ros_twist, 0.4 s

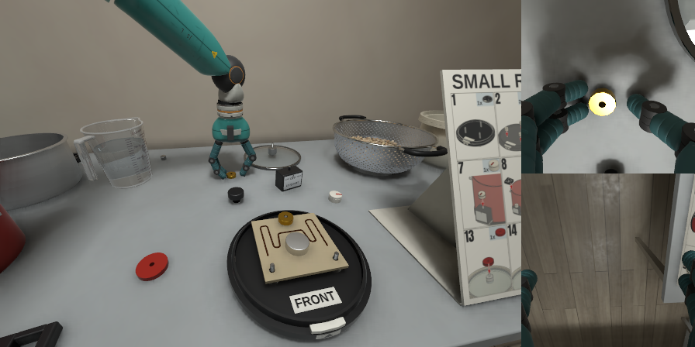R 440 -375 299, 0 0 -100, 71 71 0, 126, tips 0 -75 146, 12 74 147, -12 74 147. L 525 393 17, -2 2 -100, 66 -75 -2, 35, tips 0 26 145, 12 -26 147, -12 -26 146. Base. Head 36 29. Camera 181 53 274, 71 51 -48, 59 -81 0

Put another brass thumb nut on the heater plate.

right_twist: {linear: {x: 0.000, y: 0.000, z: 0.000}, angular: {x: 0.00, y: 0.00, z: 0.00}}
right_gripper: {position: 0.126}
right_thumb: {thumb_x: 0.000, thumb_y: 0.000, thumb_z: 0.000}
right_index: {index_x: 0.000, index_y: 0.000, index_z: 0.000}
right_middle: {middle_x: 0.000, middle_y: 0.000, middle_z: 0.000}
left_twist: {linear: {x: -0.003, y: 0.000, z: 0.001}, angular: {x: 0.00, y: 0.00, z: 0.00}}
left_gripper: {position: 0.025}
left_thumb: {thumb_x: 0.000, thumb_y: -0.016, thumb_z: 0.001}
left_index: {index_x: 0.000, index_y: 0.013, index_z: 0.000}
left_middle: {middle_x: 0.000, middle_y: 0.010, middle_z: 0.000}
cmd_vel: {linear: {x: 0.000, y: 0.000}, angular: {z: 0.000}}
head: {pan: 0.00, tilt: 0.00}
